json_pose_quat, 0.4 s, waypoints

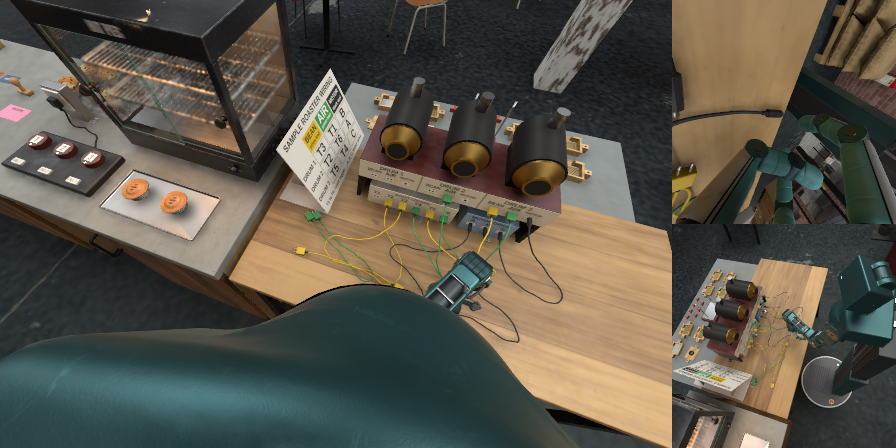R 293 -156 54, -66 22 -72, -69 23 69, 42, tips 0 30 106, 25 15 152, -25 15 152. Base. Head 19 60. Camera 93 22 852, 47 16 -87, 33 -94 0
{"arm": {"position": [0.293, -0.156, 0.054], "rotation": [0.218, 0.543, -0.753, -0.302], "gripper": 0.042, "thumb": [0.000, 0.030, 0.106], "index": [0.025, 0.015, 0.152], "middle": [-0.025, 0.015, 0.152]}, "base": [0.000, 0.000, 0.000], "head": [0.334, 1.052]}

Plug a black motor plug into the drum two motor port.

{"arm": {"position": [0.289, -0.153, 0.007], "rotation": [0.220, 0.546, -0.749, -0.303], "thumb": [0.000, 0.030, 0.107]}}
